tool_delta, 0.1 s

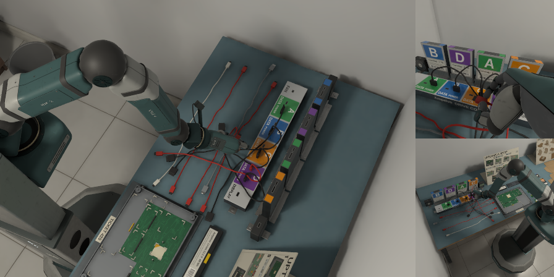R -8 1319 651, 31 82 48, 83 1 -55, 2, tips 19 36 106, 19 61 107, 7 44 63. Base. Camera 1431, -7 89 45, 100 7 0

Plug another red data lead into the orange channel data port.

R528535499500499500499t501509495i500492496m500500500 B500500500
